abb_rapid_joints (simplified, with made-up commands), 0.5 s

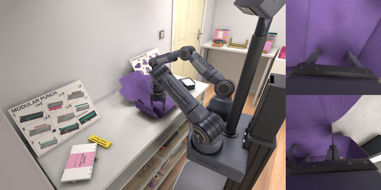R joints 2 58 -13 53 -8 92 4, 541 -288 901, -42 6 -91, -16 -99 0, 2. L joints -25 66 14 76 -37 56 -30, 482 -93 835, 0 0 -100, -100 -5 0, 90. Torso joints 510. Base. Camera -8 797 1594, 49 -69 -54, -84 -54 -6
T_ROB_R: MoveAbsJ [2.4,57.8,-12.7,52.8,-8.5,91.9,3.9], v10, fine, tool0;
T_ROB_R: g_MoveTo 1.8;
T_ROB_L: MoveAbsJ [-24.8,66.0,13.8,76.3,-36.6,55.6,-29.6], v10, fine, tool0;
T_ROB_L: g_MoveTo 89.9;
Set_torso [509.9];
Set_base [0.0,0.0,0.0];

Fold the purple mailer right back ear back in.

T_ROB_R: MoveAbsJ [-3.6,62.5,-11.0,48.3,-6.3,94.1,10.6], v200, fine, tool0;
T_ROB_R: g_MoveTo 0.0;
T_ROB_L: MoveAbsJ [-16.8,60.8,12.2,83.2,-37.9,51.9,-34.9], v200, fine, tool0;
T_ROB_L: g_MoveTo 89.8;
Set_base [0.0,0.1,0.0];
